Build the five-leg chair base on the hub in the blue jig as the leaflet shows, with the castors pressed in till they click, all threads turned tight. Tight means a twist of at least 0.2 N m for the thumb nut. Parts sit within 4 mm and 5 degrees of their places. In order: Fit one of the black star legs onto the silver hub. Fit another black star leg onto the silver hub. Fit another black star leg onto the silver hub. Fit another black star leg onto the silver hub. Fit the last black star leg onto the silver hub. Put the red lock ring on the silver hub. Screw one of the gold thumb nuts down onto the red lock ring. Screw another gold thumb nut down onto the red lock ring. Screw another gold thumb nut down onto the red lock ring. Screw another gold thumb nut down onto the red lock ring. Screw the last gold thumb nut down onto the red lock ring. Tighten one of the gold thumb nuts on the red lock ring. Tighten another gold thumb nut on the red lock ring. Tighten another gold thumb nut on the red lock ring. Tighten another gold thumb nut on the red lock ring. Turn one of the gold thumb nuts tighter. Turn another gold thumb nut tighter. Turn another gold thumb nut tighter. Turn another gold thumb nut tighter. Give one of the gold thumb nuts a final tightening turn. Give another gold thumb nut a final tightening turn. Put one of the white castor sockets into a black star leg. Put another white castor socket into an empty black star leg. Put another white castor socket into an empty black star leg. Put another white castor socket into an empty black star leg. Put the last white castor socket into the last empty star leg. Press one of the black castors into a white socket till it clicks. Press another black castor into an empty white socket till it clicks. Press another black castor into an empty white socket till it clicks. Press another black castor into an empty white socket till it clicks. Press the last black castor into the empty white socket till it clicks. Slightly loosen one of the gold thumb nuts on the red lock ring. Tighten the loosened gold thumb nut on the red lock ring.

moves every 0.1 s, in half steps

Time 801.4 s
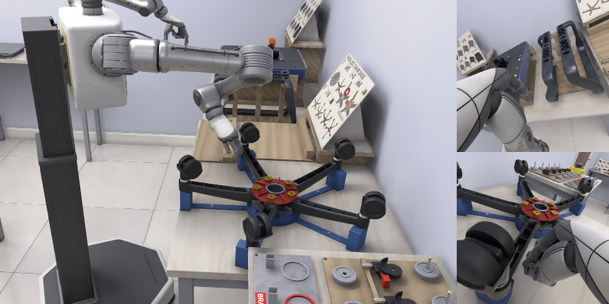C527 R516680611535593511532499405000t518548633i525556635m508551633r489544568e524587572 L445625778500600500408500461053t511496634i517402636m507453580r489456571e335558753

Rt501503498i500497499m499501500r500500497
Rt499496500i499498499m501506503r500501497
Rr500501497
Rr500501498
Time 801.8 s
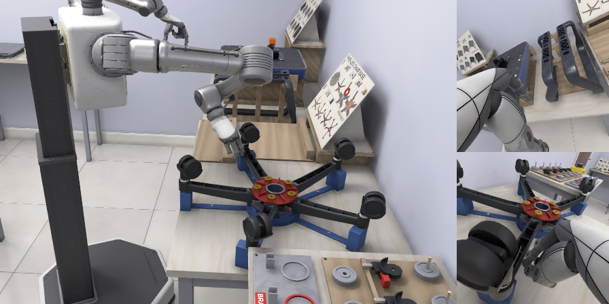C527 R517681611535593511532500405000t518548632i526558636m506549632r489544564e524587571 L445625778500600500408500461053t511496634i517402636m507453580r489456571e335558753

R501498498r500501500
R504498500r500500501
R508498502m500505502r500500502
R511500501
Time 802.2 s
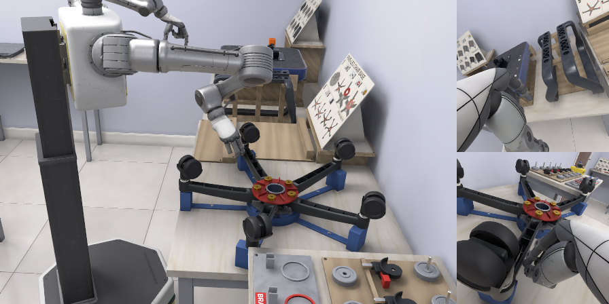C527 R517680611535593511532500405000t518547632i526557636m506549632r489545564e524587571 L445625778500600500408500461053t511496634i517402636m507453580r489456571e335558753

R512500502
R514500503t500499500
R518500505i501500500
R519500506
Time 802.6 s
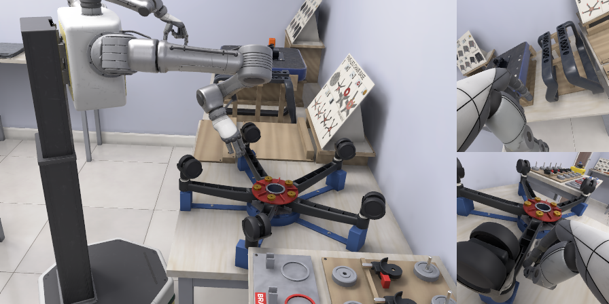C527 R519680611535593511531500405000t518545633i525556635m506554634r489545565e524587571 L445625777500600500408500461053t511496634i517402636m507453580r489456571e335558753

R515500506
Rm500500501
Rm500499500
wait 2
R511498504
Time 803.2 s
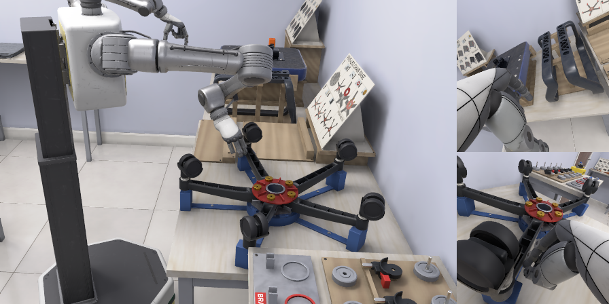C527 R520681612535593511531500405000t518545633i525556635m506553635r489545565e524587571 L445625778500600500408500461053t511496634i517402636m507453580r489456571e335558753

R515498506m501499500
Ri501500500
R510500503
hold
Rt500502499
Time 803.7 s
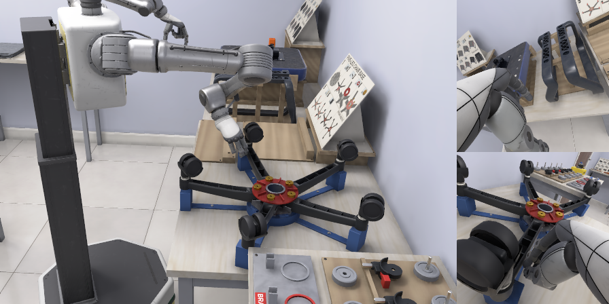C527 R521681612535593511531500405000t518544633i525556635m507553635r489545565e524587571 L445625778500600500408500461053t511496634i517402636m507453580r489456571e335558753

R508498502t500501500m499500500
R498492492t498488503i502514504m501514503r500499502
R488486480t494466504i503535505m501537505r500499504
R478482470501498498500t492452501i502552501m501549502r500499506
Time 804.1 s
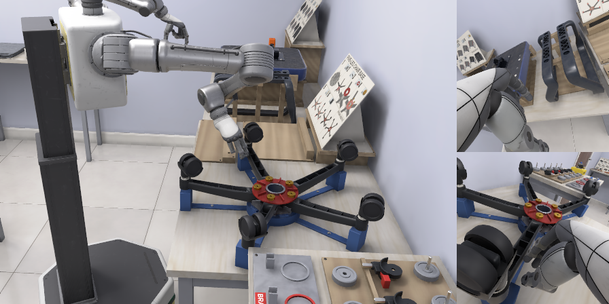C527 R519679610535593512532500405038t514524637i528578640m508577639r489544568e524586570 L445625778500600500408500461053t511496634i517402636m507453580r489456571e335558753

R475478463t493456497m499544498
R475466463498500504500i498525495m499526496
R480450466497500510500t499489497
R493428471495500518500t500498499i499507498
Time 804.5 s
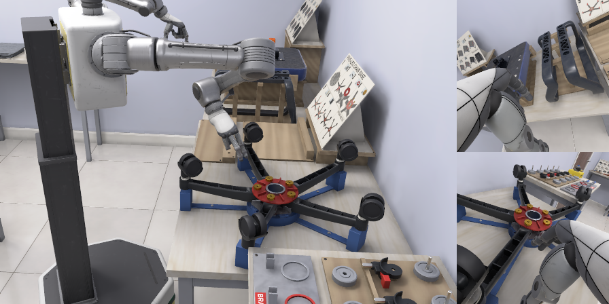C527 R514670603531594511533500405104t509489633i526612635m507612636r489544571e524580563 L445625778500600500408500461053t511496634i517402636m507453580r489456571e335558753

R505410475491500525500m500501499
R508400477489502528500
R509400475491500529500
R511404467492496527500
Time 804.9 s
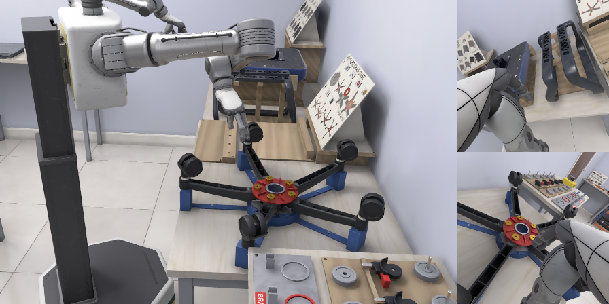C527 R516650597512599504533500406104t509490633i526613635m507612635r489544571e521564550 L445625778500600500408500461053t511496634i517402636m507453580r489456571e335558753

R516410454491492525500e468420434
R524430431493484517500e457420424
R531448414494474511500e449444401
R533466402497468505500e440470385
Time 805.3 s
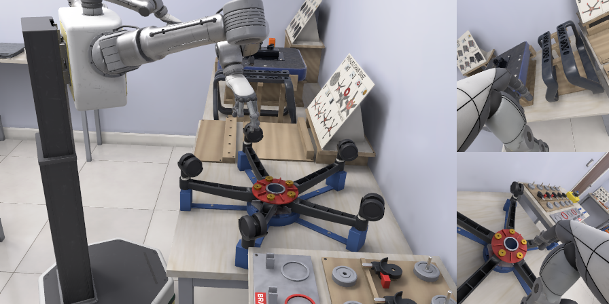C527 R521636582500600500547500412104t509490633i526613635m507612635r489544571e512549532 L445625778500600500408500461053t511496634i517402636m507453580r489456571e335558753

R536476394499466502500e429484376
R535482391498466499500e419494373
R530482391499464497500e405508374
R517482391499464497500
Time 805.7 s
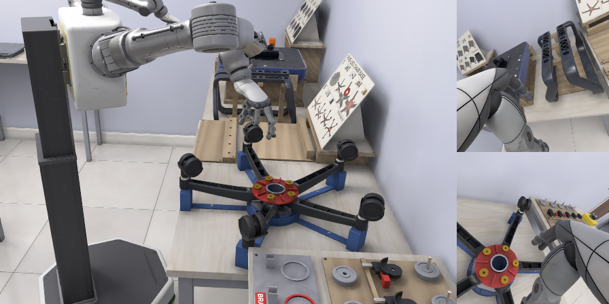C527 R528632559499600500568501427104t509490633i526613635m507612635r489544571e494548504 L445625777500600500408500461053t511496634i517402636m507453580r489456571e335558753

R504482388499466497500
R494482387501464498500
R486482389500464500500
R483482390498466499500
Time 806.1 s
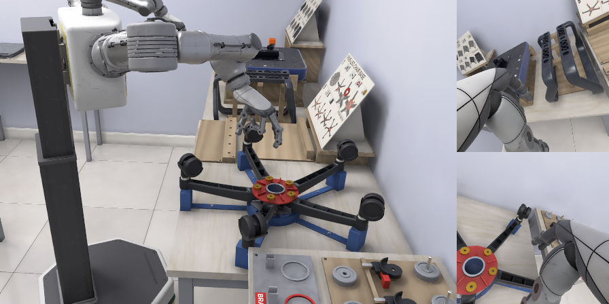C527 R526629536499600500585501448104t509490633i526613635m507612635r489544571e463553480 L445625777500600500408500461053t511496634i517402636m507453580r489456571e335558753

R485482391499466497500e343542445
R486484401501470498500e362538465
R487486420501474498500e393528482
R492490441500480500500e428522490
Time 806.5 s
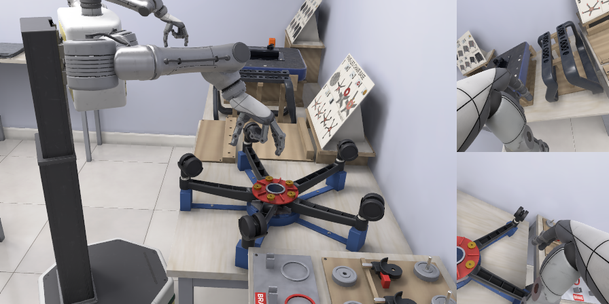C527 R524626516500600500594500467104t509490633i526613635m507612635r489544571e434561472 L445625777500600500408500461053t511496634i517402636m507453580r489456571e335558753

R493494459500488500500e455514496
R496496477
hold
hold
hold
